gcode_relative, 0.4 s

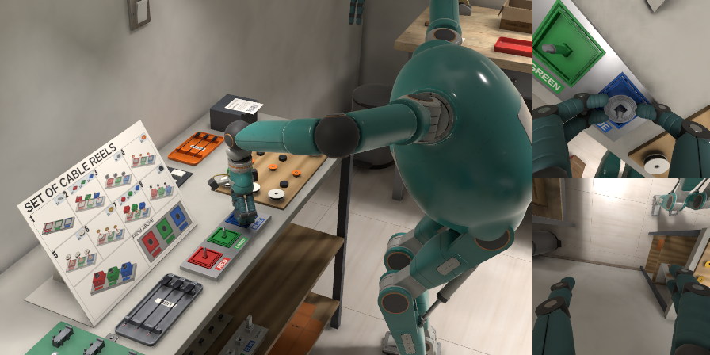R 334 -508 275, 0 0 -100, 0 100 0, 126, tips 0 -75 146, 12 74 147, -12 74 147. L 487 382 20, -1 0 -100, 55 -84 0, 31, tips 0 26 129, 12 -23 130, -12 -22 131. Base. Camera 58 1808 1058, 21 -82 -53, -97 -25 0

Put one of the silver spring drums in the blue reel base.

T2 G91 G1 X0.0 Y0.0 Z0.0 A0.0 B0.0 C0.0 S40.0
T2 M100 (thumb) 0.0 7.7 0.5
T2 M100 (index) 0.0 -7.4 0.4
T2 M100 (middle) 0.0 -8.3 0.6
